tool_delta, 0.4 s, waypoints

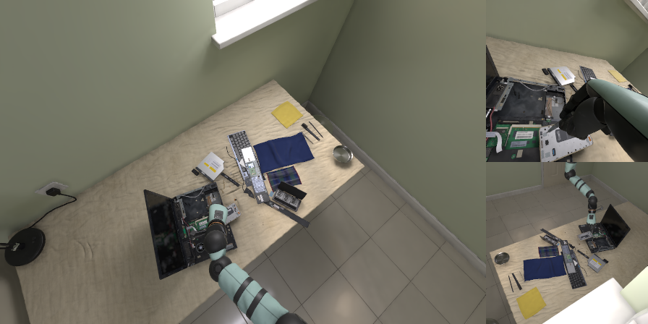R -134 890 105, -19 98 -2, 9 3 100, 0, tips 15 38 124, 21 53 125, 5 51 124, -12 43 55, -28 40 51. Base. Camera 1777, 0 93 38, 100 0 0

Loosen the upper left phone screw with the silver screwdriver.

R505502502490492552500t501514495i499488495m500495498r500499501l500500500 B500500500
